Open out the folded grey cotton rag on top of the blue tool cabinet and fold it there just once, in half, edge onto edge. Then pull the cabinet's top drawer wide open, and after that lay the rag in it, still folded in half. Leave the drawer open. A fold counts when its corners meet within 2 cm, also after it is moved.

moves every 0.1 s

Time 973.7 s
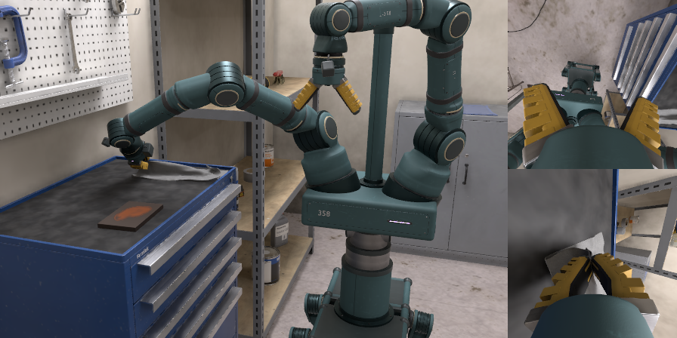C516 R414609639512564576511423563000e483541586 L542549531500600500405500532087e617500571

R498517491
R499513495
R500507497
R500501499499500500500
hold
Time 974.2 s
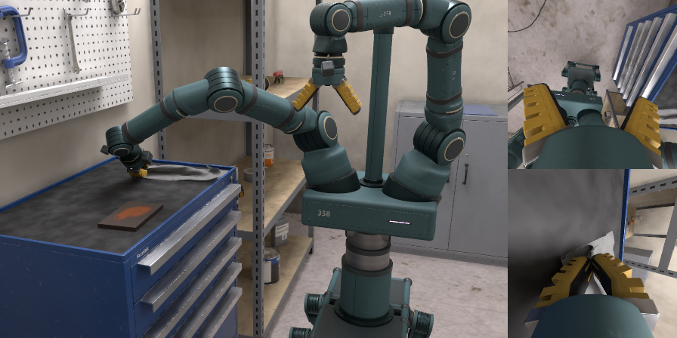C516 R414614636513564576511423563000e482545585 L542549531500600500405500532087e617500571

hold
hold
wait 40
R499501496
R499502492
R499503490
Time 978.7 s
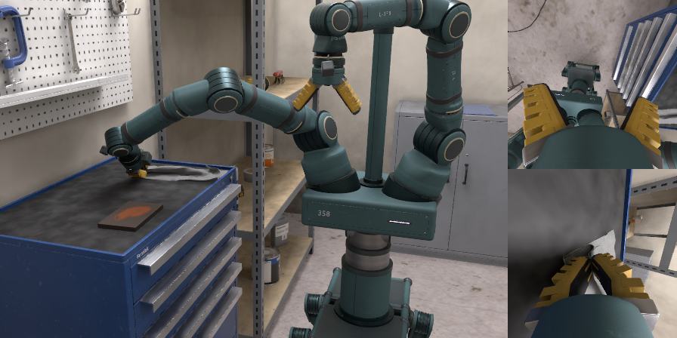C516 R414614635513564575511423563000e482545584 L542549531500600500405500532087e617500571

R499503492
R500502501
R501503510
R502503517
R502503519
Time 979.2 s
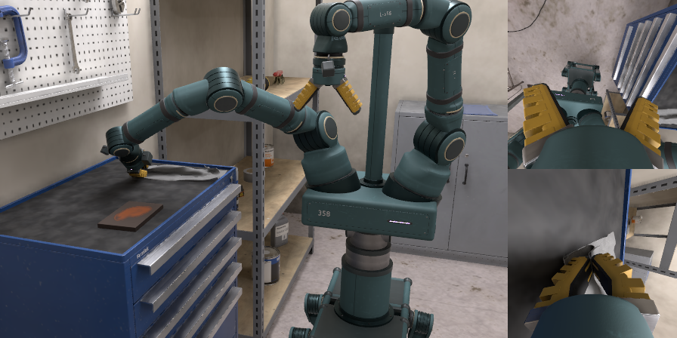C516 R414614637512564575511424564000e482545585 L542549531500600500405500532087e617500571

R503503520
R503503519
R503504519
R503504517
R502504511
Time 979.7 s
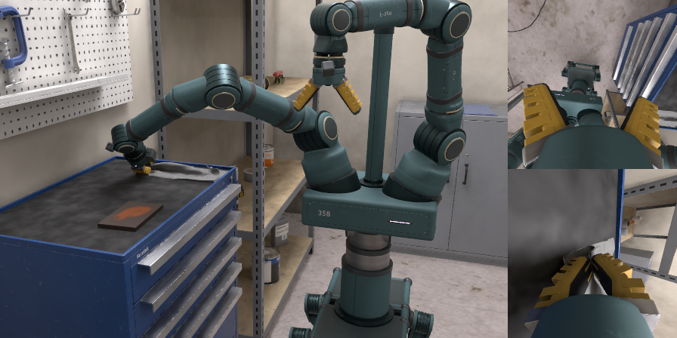C516 R415614645512565575511424564000e481543588 L542549531500600500405500532087e617500571

hold
hold
hold
R498504498
R495504494
R493504491
